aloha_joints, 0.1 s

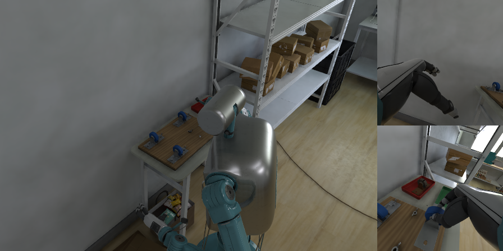R joints -24 37 42 135 8 -109 111, 266 -586 153, 37 -20 -91, -47 -88 0, 6, tips 15 33 123, 16 63 124, 6 45 63. L joints -31 33 9 135 90 -21 -8, 362 183 162, 33 -82 -47, -91 -13 -40, 96, tips 15 12 123, 21 -106 124, 4 -106 125. Torso joints 265. Base. Camera 12 957 1316, 19 -76 -63, -97 -24 0
[-0.543, 0.568, 0.148, 2.362, 1.574, -0.369, -0.140, 1.00, 0.015, 0.012, 0.123, 0.021, -0.106, 0.124, 0.004, -0.106, 0.125, -0.417, 0.652, 0.741, 2.356, 0.146, -1.903, 1.932, 0.06, 0.015, 0.033, 0.123, 0.016, 0.063, 0.124, 0.006, 0.045, 0.063, 0.265, 0.000, 0.000, 0.000]

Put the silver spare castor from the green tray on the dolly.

[-0.543, 0.567, 0.149, 2.362, 1.577, -0.370, -0.143, 1.00, 0.015, 0.012, 0.123, 0.021, -0.106, 0.124, 0.004, -0.106, 0.125, -0.397, 0.661, 0.716, 2.365, 0.142, -1.929, 1.942, 0.00, 0.021, 0.068, 0.105, 0.022, 0.028, 0.106, 0.006, 0.045, 0.063, 0.265, 0.000, 0.000, 0.000]
